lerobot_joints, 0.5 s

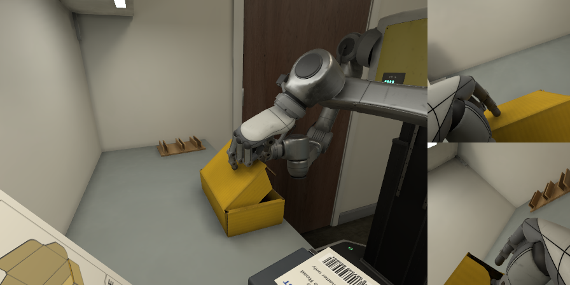R joints 9 10 -34 95 -67 -50 166, 660 -112 95, 90 43 -8, 43 -90 -1, 13, tips 15 30 134, 16 72 135, 7 47 74, -11 45 66. L joints 59 39 -62 109 40 -72 89, 667 17 132, -7 -34 -94, -100 -2 8, 37, tips 12 -13 134, 16 -85 135, 7 -47 75, -11 -45 66. Torso joints 764. Base. Camera 892 441 343, -30 -90 -32, -95 32 -2
{"right_j1.pos": 8.6, "right_j2.pos": 9.6, "right_j3.pos": -34.1, "right_j4.pos": 94.8, "right_j5.pos": -67.0, "right_j6.pos": -50.0, "right_j7.pos": 166.2, "right_grip.pos": 13, "right_thumb_x.pos": 15.3, "right_thumb_y.pos": 30.3, "right_thumb_z.pos": 133.8, "right_index_x.pos": 16.4, "right_index_y.pos": 71.7, "right_index_z.pos": 135.1, "right_middle_x.pos": 7.0, "right_middle_y.pos": 47.4, "right_middle_z.pos": 74.2, "right_ring_x.pos": -10.6, "right_ring_y.pos": 45.0, "right_ring_z.pos": 65.8, "left_j1.pos": 58.8, "left_j2.pos": 38.9, "left_j3.pos": -62.5, "left_j4.pos": 109.3, "left_j5.pos": 40.2, "left_j6.pos": -71.9, "left_j7.pos": 88.7, "left_grip.pos": 35, "left_thumb_x.pos": 12.4, "left_thumb_y.pos": -13.0, "left_thumb_z.pos": 133.7, "left_index_x.pos": 16.5, "left_index_y.pos": -84.9, "left_index_z.pos": 135.5, "left_middle_x.pos": 7.0, "left_middle_y.pos": -46.9, "left_middle_z.pos": 75.1, "left_ring_x.pos": -10.7, "left_ring_y.pos": -44.5, "left_ring_z.pos": 66.4, "t1.pos": 764.5, "forward.pos": 0.0, "left.pos": 0.0, "turn_left.pos": 0.0}

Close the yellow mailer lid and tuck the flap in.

{"right_j1.pos": 3.6, "right_j2.pos": 11.9, "right_j3.pos": -35.9, "right_j4.pos": 102.0, "right_j5.pos": -67.1, "right_j6.pos": -51.6, "right_j7.pos": 164.6, "right_grip.pos": 14, "right_thumb_x.pos": 15.0, "right_thumb_y.pos": 29.4, "right_thumb_z.pos": 133.8, "right_index_x.pos": 16.1, "right_index_y.pos": 72.3, "right_index_z.pos": 135.0, "right_middle_x.pos": 7.1, "right_middle_y.pos": 47.9, "right_middle_z.pos": 77.9, "right_ring_x.pos": -10.6, "right_ring_y.pos": 43.0, "right_ring_z.pos": 70.9, "left_j1.pos": 58.8, "left_j2.pos": 38.9, "left_j3.pos": -62.5, "left_j4.pos": 109.3, "left_j5.pos": 40.2, "left_j6.pos": -72.0, "left_j7.pos": 88.7, "left_grip.pos": 20, "left_thumb_x.pos": 12.4, "left_thumb_y.pos": -19.6, "left_thumb_z.pos": 133.4, "left_index_x.pos": 17.0, "left_index_y.pos": -78.7, "left_index_z.pos": 134.7, "left_middle_x.pos": 7.0, "left_middle_y.pos": -46.9, "left_middle_z.pos": 74.6, "left_ring_x.pos": -10.7, "left_ring_y.pos": -44.6, "left_ring_z.pos": 66.4, "t1.pos": 764.3, "forward.pos": -0.1, "left.pos": 0.0, "turn_left.pos": 0.0}
